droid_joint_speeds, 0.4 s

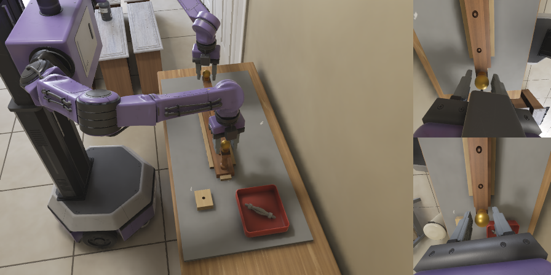R joints 115 48 53 85 82 89 -103, 568 -314 142, 0 0 -100, 96 27 0, 46. L joints 103 19 73 86 75 94 117, 522 33 141, 0 0 -100, -99 14 0, 46. Torso joints 637. Base. Camera 487 -1022 988, 2 66 -75, 100 -3 0

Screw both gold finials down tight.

[0.01, 0.00, -0.02, 0.00, 0.02, -0.02, -0.57, 0.94, -0.02, 0.00, 0.03, 0.00, -0.04, 0.03, 0.55, 0.94, 0.000, 0.000, 0.000, 0.000]
